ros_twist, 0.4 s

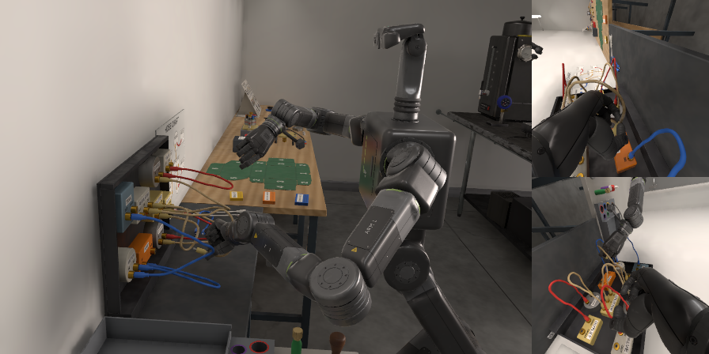R 428 -149 1119, 72 -2 -69, 0 100 -3, 13, tips 17 27 106, 17 67 107, 6 44 74, -10 40 66, -21 39 59. L 492 87 938, 77 -4 -63, 5 100 0, 0, tips 18 -37 106, 19 -56 108, 6 -45 63, -10 -43 56, -22 -42 51. Base. Camera 309 1227 1513, 3 -96 -29, -100 -4 4

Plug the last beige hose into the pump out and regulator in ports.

right_twist: {linear: {x: -0.026, y: -0.044, z: -0.004}, angular: {x: 0.07, y: -0.01, z: 0.00}}
right_gripper: {position: 0.013}
right_thumb: {thumb_x: 0.000, thumb_y: 0.000, thumb_z: 0.000}
right_index: {index_x: 0.000, index_y: 0.000, index_z: 0.000}
right_middle: {middle_x: 0.000, middle_y: 0.000, middle_z: 0.000}
right_ring: {ring_x: 0.000, ring_y: 0.000, ring_z: 0.000}
right_little: {little_x: 0.000, little_y: 0.000, little_z: 0.000}
left_twist: {linear: {x: 0.022, y: -0.133, z: -0.133}, angular: {x: 0.00, y: -0.13, z: -0.09}}
left_gripper: {position: 0.000}
left_thumb: {thumb_x: 0.001, thumb_y: -0.002, thumb_z: -0.001}
left_index: {index_x: 0.002, index_y: 0.004, index_z: -0.001}
left_middle: {middle_x: 0.000, middle_y: 0.000, middle_z: 0.000}
left_ring: {ring_x: 0.000, ring_y: 0.000, ring_z: 0.000}
left_little: {little_x: 0.000, little_y: 0.000, little_z: 0.000}
cmd_vel: {linear: {x: 0.000, y: 0.000}, angular: {z: 0.000}}
